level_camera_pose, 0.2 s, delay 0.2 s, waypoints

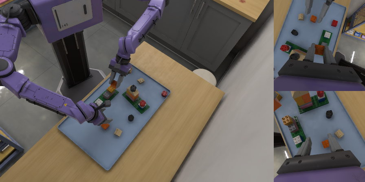R -58 940 379, 43 85 30, 58 0 -81, 56. L -22 880 529, -24 86 -44, -88 0 48, 30. Base. Camera 1030, 9 87 48, 99 -10 0
R486735345543585530558500419056 L494720382476586456412500548030 B500500500

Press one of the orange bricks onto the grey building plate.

R485740338535585539574500433056 L483736380468586460421500562021
